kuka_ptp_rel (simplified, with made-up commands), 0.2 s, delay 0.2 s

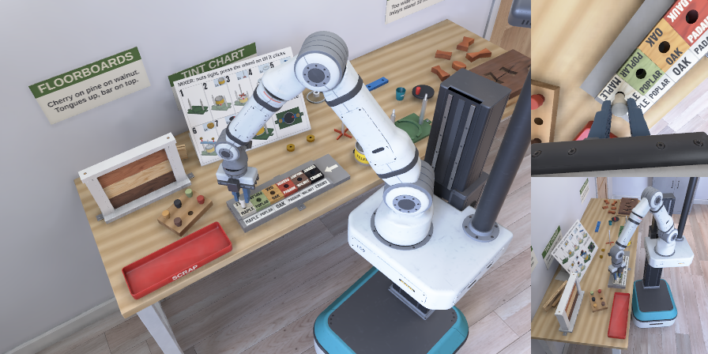R joints 57 27 117 -1 36 90, 313 -389 83, 0 -1 -100, -56 83 0, 22. Torso joints 523. Base. Camera 740 399 1119, -38 -57 -73, -76 64 -10

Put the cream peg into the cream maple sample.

PTP_REL {A1 0.04, A2 0.47, A3 0.17, A4 -0.01, A5 -0.65, A6 -0.03}
GRIP(0.0)
